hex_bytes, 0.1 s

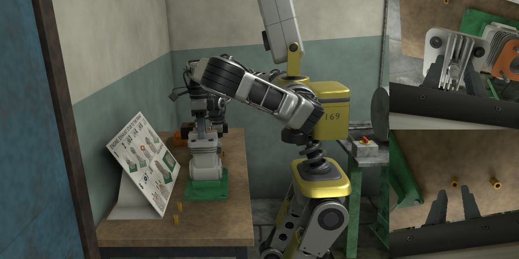R 62 549 1447, 0 100 0, 10 0 100, 25. L -3 357 1101, 1 100 0, 10 0 99, 35. Base. Camera 616, -2 30 95, 100 8 0

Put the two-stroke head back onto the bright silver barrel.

800800800800800800C648178CC75F800800800C97800800800
